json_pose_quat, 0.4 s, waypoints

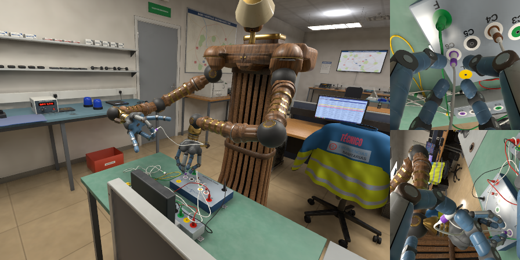R 667 -117 335, -24 95 -19, -40 -28 -87, 4, tips 0 -11 162, 123 0 175, 0 12 162, -116 0 177. L 498 -58 102, 17 -8 -98, -41 90 -14, 36, tips 0 30 180, 31 1 179, 0 -26 179, -26 0 178. Base. Camera 1219 665 661, -70 -65 -30, -69 72 5
{"right": {"position": [0.667, -0.117, 0.335], "rotation": [0.595, -0.767, 0.085, 0.224], "gripper": 0.004, "thumb": [0.000, -0.011, 0.162], "index": [0.123, 0.000, 0.175], "middle": [0.000, 0.012, 0.162], "ring": [-0.116, 0.000, 0.177]}, "left": {"position": [0.498, -0.058, 0.102], "rotation": [0.073, -0.214, 0.972, -0.056], "gripper": 0.036, "thumb": [0.000, 0.030, 0.180], "index": [0.031, 0.001, 0.179], "middle": [0.000, -0.026, 0.179], "ring": [-0.026, 0.000, 0.178]}, "base": [0.000, 0.000, 0.000]}

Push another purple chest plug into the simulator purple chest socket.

{"right": {"gripper": 0.000, "thumb": [0.000, 0.003, 0.150], "index": [0.129, 0.000, 0.171], "middle": [-0.002, -0.010, 0.144]}, "left": {"position": [0.514, -0.046, 0.187], "rotation": [0.013, -0.213, 0.977, -0.009], "gripper": 0.044, "thumb": [0.000, 0.031, 0.179], "index": [0.032, 0.000, 0.179], "middle": [0.000, -0.031, 0.178], "ring": [-0.031, 0.000, 0.179]}}
